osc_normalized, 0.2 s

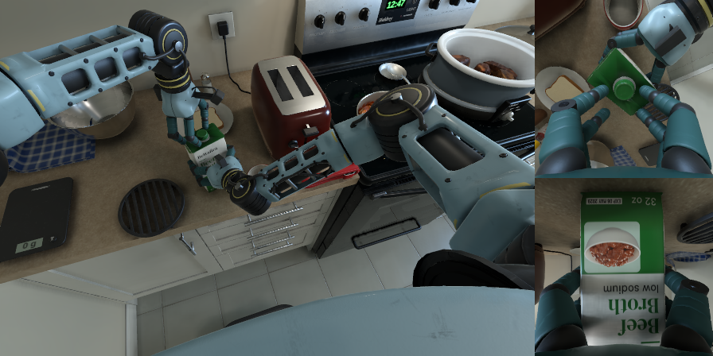R 551 9 94, 85 32 -42, -35 94 0, 80, tips 19 -50 132, 19 47 132, -19 47 132, -19 -50 132. L 561 25 201, 0 -1 -100, -89 45 0, 39, tips 18 28 131, 19 -27 131, -19 -28 131, -19 27 131. Camera 122 -21 643, 51 -16 -85, -30 -96 0

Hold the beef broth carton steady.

[0.000, 0.000, 0.000, 0.000, 0.000, 0.000, -0.17, 0.000, 0.000, 0.000, 0.000, 0.000, 0.000, 0.000, 0.000, 0.000, 0.000, 0.000, 0.000, -0.002, 0.000, -0.027, 0.000, 0.000, 0.000, 0.29, 0.000, 0.000, 0.000, 0.000, 0.000, 0.000, 0.000, 0.000, 0.000, 0.000, 0.000, 0.000]
